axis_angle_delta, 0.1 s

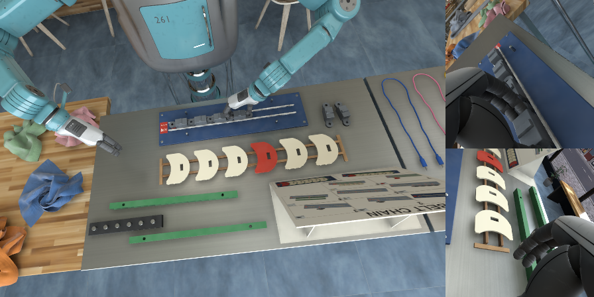R 453 -270 152, 0 0 -100, 58 81 0, 56, tips 15 11 124, 22 82 126, 4 82 125. L 338 159 39, 1 0 -100, 1 100 0, 44, tips 15 -17 124, 21 -76 125, 4 -76 126. Base. Camera 755 119 736, -38 -5 -93, 11 99 -10

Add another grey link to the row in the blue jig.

right position: 0.0 0.0 0.0; thumb: 0.0 0.0 0.0; index: 0.0 0.0 0.0; middle: 0.0 0.0 0.0
left position: 0.0 0.0 -0.1; gripper: 4.8; thumb: 0.0 0.1 0.0; index: 0.0 -0.3 0.0; middle: 0.0 -0.3 0.0
